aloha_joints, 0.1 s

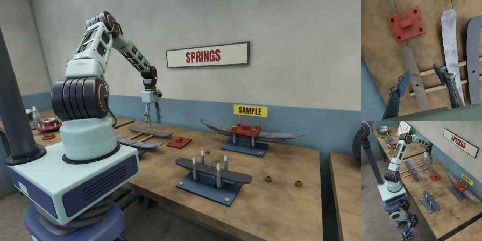R joints -40 49 -24 82 22 55 -79, 552 245 110, -1 -1 -100, -100 0 1, 75. Torso joints 380. Base. Camera -233 -484 431, 79 54 -29, 55 -83 -6
[-0.707, 0.851, -0.420, 1.425, 0.380, 0.964, -1.384, 0.54, 0.380, 0.000, 0.000, 0.000]

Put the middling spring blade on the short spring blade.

[-0.715, 0.967, -0.407, 1.227, 0.391, 1.031, -1.311, 0.54, 0.379, 0.000, 0.000, 0.000]
